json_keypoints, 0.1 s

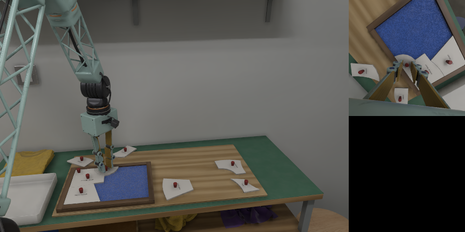R 603 -201 57, 0 0 -100, -74 68 0, 30. Base. Camera -423 -347 691, 91 -13 -39, -15 -99 -1
{"arm": {"points": [603.3, -201.3, 177.0, 621.5, -218.3, 57.0, 584.5, -184.3, 57.1]}, "base": [0.0, 0.0, 0.000]}

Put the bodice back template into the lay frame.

{"arm": {"points": [603.5, -209.7, 194.9, 621.5, -226.7, 74.8, 584.6, -192.7, 75.0]}}
